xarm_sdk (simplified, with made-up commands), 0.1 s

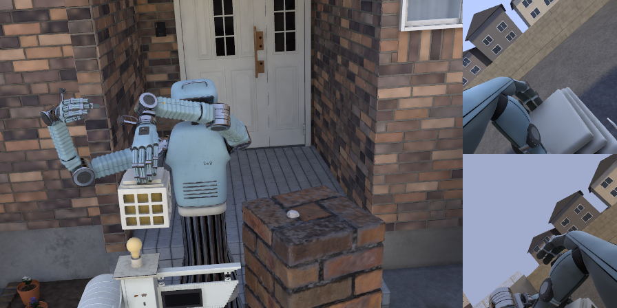R 369 -342 1737, -2 100 -3, 95 3 32, 108, tips 16 23 126, 25 155 127, 7 155 127, -11 156 122, -28 156 103. L 574 -157 1550, 0 2 -100, -100 0 0, 103, tips 16 -30 127, 25 -149 127, 7 -150 128, -11 -149 122, -27 -147 106. Camera 2030 88 2122, -94 3 -34, 5 100 -6
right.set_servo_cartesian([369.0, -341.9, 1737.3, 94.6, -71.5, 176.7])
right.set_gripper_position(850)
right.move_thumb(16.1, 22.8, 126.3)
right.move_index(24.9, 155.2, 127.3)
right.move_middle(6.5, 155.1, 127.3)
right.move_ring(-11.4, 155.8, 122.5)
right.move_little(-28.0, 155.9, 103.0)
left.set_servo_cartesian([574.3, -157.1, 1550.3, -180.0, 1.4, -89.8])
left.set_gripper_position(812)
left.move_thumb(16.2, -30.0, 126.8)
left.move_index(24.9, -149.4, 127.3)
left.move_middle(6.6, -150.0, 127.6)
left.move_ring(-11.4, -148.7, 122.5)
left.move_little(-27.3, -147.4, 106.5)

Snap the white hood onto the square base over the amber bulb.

right.set_servo_cartesian([368.1, -342.2, 1737.2, 94.7, -71.4, 176.6])
left.set_servo_cartesian([579.6, -201.4, 1530.0, -179.4, 1.1, -89.9])
left.set_gripper_position(694)
left.move_thumb(16.5, -46.8, 127.9)
left.move_index(23.7, -136.0, 130.9)
left.move_middle(6.5, -142.6, 128.4)
left.move_ring(-11.4, -144.2, 123.8)
